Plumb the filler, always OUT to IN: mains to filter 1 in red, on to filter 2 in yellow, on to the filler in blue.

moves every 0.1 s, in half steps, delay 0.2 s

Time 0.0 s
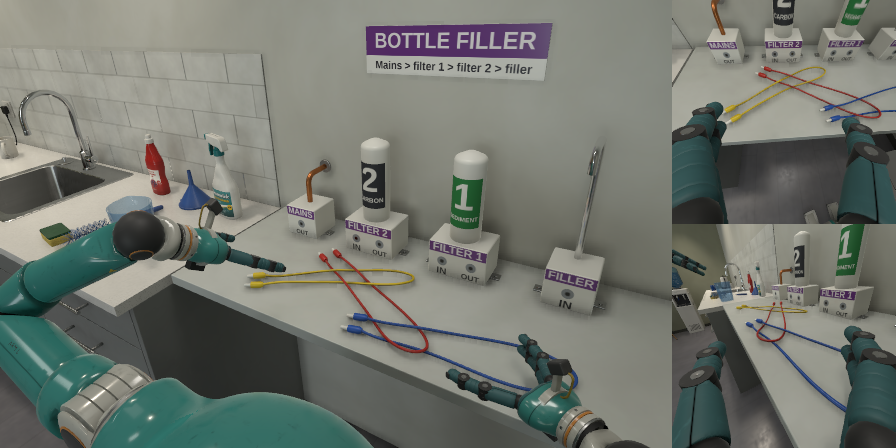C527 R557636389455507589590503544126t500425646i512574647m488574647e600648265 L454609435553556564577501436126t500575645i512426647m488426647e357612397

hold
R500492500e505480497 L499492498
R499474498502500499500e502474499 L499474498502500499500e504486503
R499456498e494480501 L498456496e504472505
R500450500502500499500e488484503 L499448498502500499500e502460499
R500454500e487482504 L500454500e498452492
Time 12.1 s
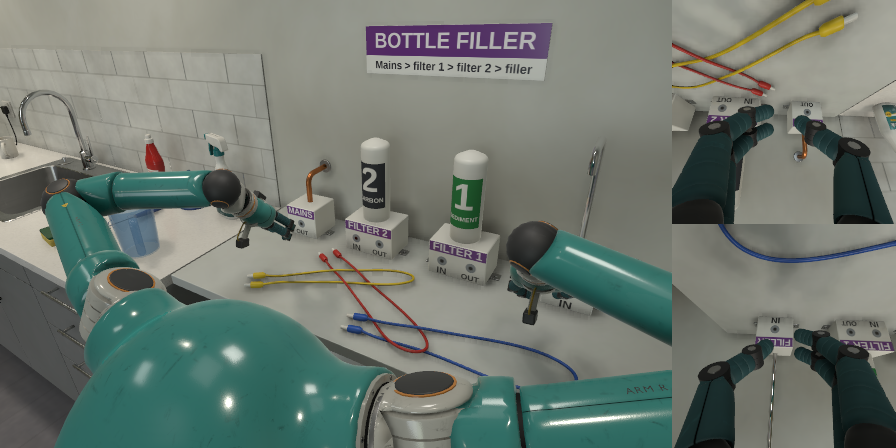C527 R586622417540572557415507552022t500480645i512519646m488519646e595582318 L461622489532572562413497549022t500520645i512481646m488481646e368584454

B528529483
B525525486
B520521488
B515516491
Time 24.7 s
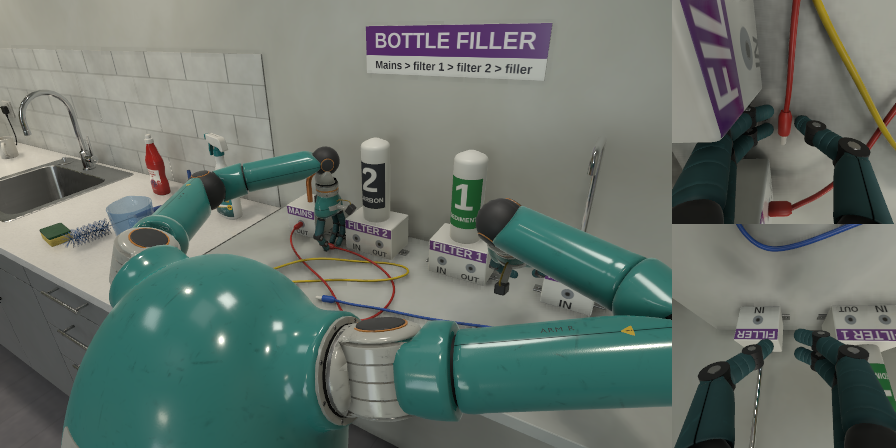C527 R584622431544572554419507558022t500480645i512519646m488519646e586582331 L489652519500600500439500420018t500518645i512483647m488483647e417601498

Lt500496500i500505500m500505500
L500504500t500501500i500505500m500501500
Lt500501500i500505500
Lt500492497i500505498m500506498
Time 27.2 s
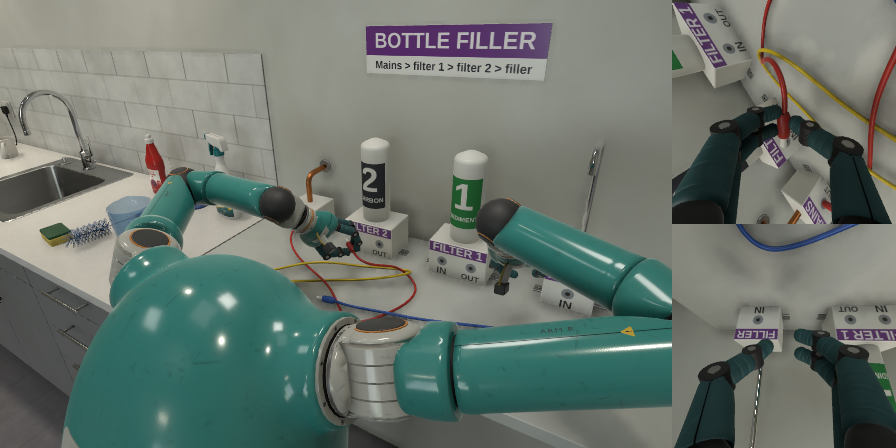C527 R584622431544572554419507558022t500480645i512519646m488519646e586582331 L506633476562568540426567500007t500513644i512490646m488488646e410598498

L587510470503548520500
L584514483494546522500
L581516492487544522500
L577518500481544521500
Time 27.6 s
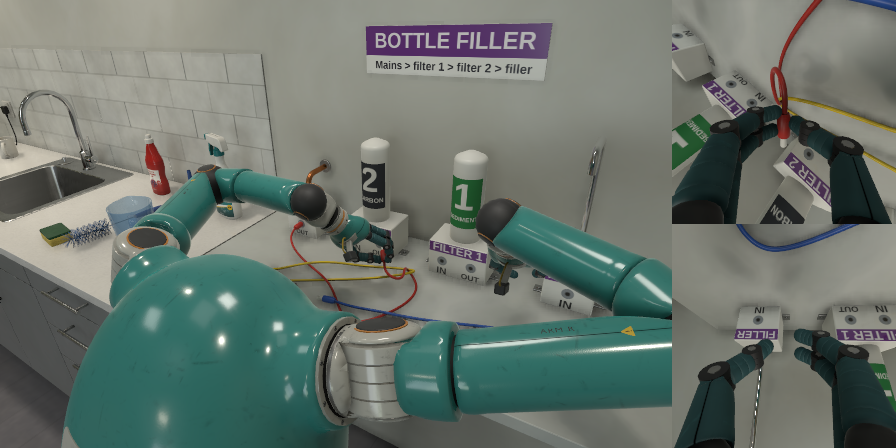C527 R584622431544572554419507558022t500480645i512519646m488519646e586582331 L524635468562576520422556529007t500513644i512490646m488488646e425597497

L575518507477542519500
L573518511475542516500
L570520511475540513500
L555530514482528509500
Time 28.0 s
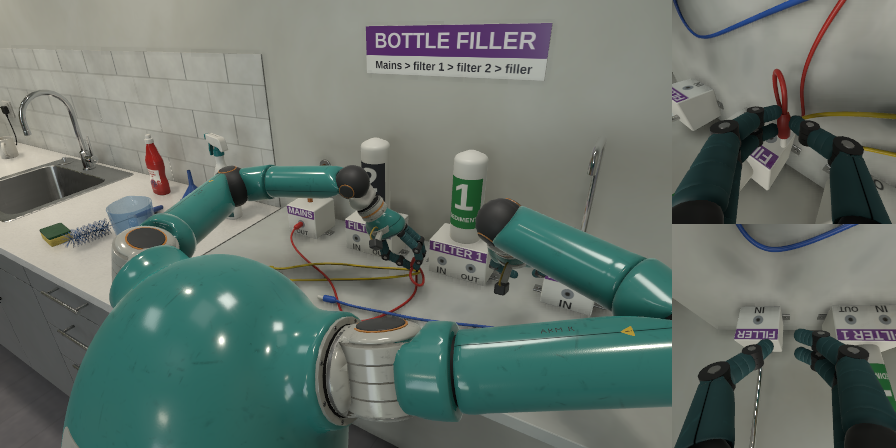C527 R584622431544572554419507558022t500480645i512519646m488519646e586582331 L542639468549586485427550546007t500513644i512490646m488488646e438599494

L535536517488516504500
L515526514
hold
hold
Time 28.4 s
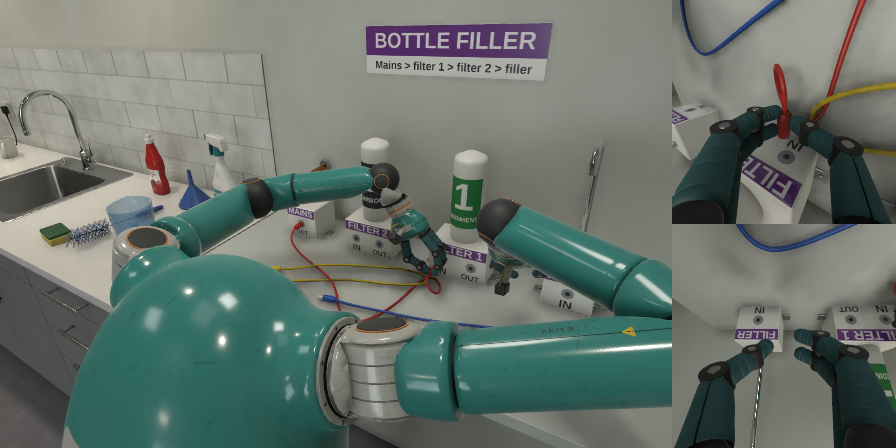C527 R584622431544572554419507558022t500480645i512519646m488519646e586582331 L548645470544585473430552549007t500513644i512490646m488488646e448605490

hold
L505502514
L511502524
L512500526
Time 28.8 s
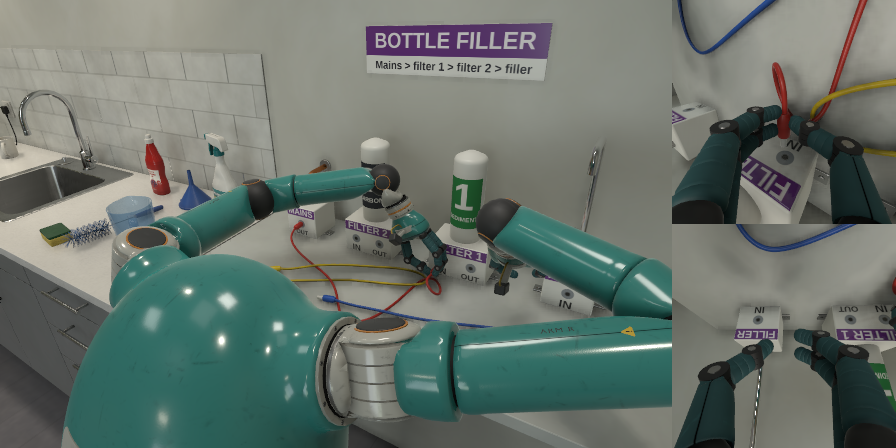C527 R584622431544572554419507558022t500480645i512519646m488519646e586582331 L549645471545585473430552549007t500513644i512490646m488488646e448605489

L511500519
L512500516
L512500516
L513500521
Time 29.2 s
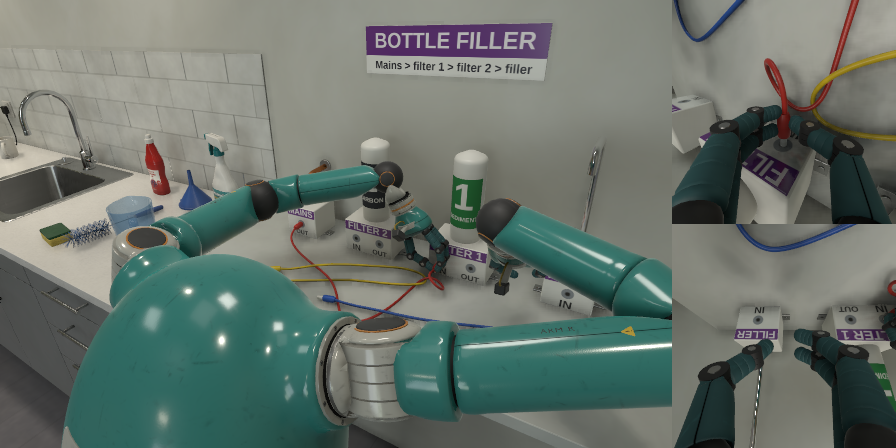C527 R584622431544572554419507558022t500480645i512519646m488519646e586582331 L551645475544585473430552550007t500513644i512490646m488488646e451605488

L515500527
L517500530
L519500536
L521500535
